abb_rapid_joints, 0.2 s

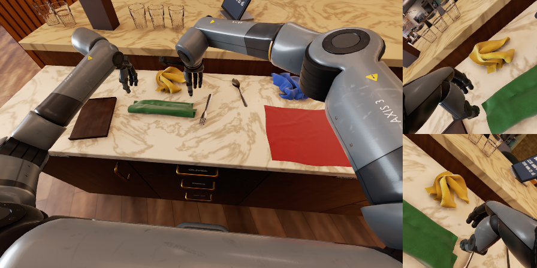R joints 96 20 -93 52 -96 61 -124, 649 91 80, -16 0 -99, 99 1 -16, 41, tips 17 18 124, 26 75 124, 6 75 124, -15 75 121. L joints 33 53 -21 93 49 -80 26, 643 349 81, -16 0 -99, -99 -1 16, 40, tips 17 -18 124, 26 -75 125, 6 -75 124, -15 -75 121. Torso joints 706. Base. Head 5 56. Camera 121 6 529, 56 5 -83, 8 -100 0
T_ROB_R: MoveAbsJ [95.7,20.0,-92.7,52.4,-96.0,61.3,-123.8], vmax, fine, tool0;
T_ROB_R: g_MoveTo 40.5;
T_ROB_R: Set_thumb [16.8,18.1,123.8];
T_ROB_R: Set_index [26.1,75.3,124.4];
T_ROB_R: Set_middle [5.6,75.0,124.5];
T_ROB_R: Set_ring [-15.1,75.1,120.7];
T_ROB_L: MoveAbsJ [33.1,52.7,-20.8,93.4,48.9,-80.0,25.6], vmax, fine, tool0;
T_ROB_L: g_MoveTo 40.2;
T_ROB_L: Set_thumb [16.7,-18.2,123.5];
T_ROB_L: Set_index [26.1,-75.0,124.9];
T_ROB_L: Set_middle [5.6,-74.9,124.5];
T_ROB_L: Set_ring [-15.1,-74.8,120.9];
Set_torso [705.9];
Set_base [0.0,0.0,0.0];
Set_head [4.7,55.8];

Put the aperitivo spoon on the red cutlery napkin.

T_ROB_R: MoveAbsJ [97.6,25.5,-93.3,60.4,-97.3,61.5,-120.5], vmax, fine, tool0;
T_ROB_R: g_MoveTo 40.1;
T_ROB_R: Set_thumb [16.7,18.3,123.8];
T_ROB_R: Set_index [26.3,75.4,124.4];
T_ROB_R: Set_middle [5.6,75.1,124.4];
T_ROB_R: Set_ring [-14.7,75.2,120.7];
T_ROB_L: MoveAbsJ [31.0,54.4,-18.6,97.1,48.9,-80.1,26.3], vmax, fine, tool0;
T_ROB_L: g_MoveTo 40.4;
T_ROB_L: Set_thumb [16.3,-17.3,123.8];
T_ROB_L: Set_index [25.7,-75.0,124.9];
T_ROB_L: Set_middle [5.6,-75.4,125.0];
T_ROB_L: Set_ring [-15.3,-74.9,120.8];
Set_base [-0.1,0.0,0.0];
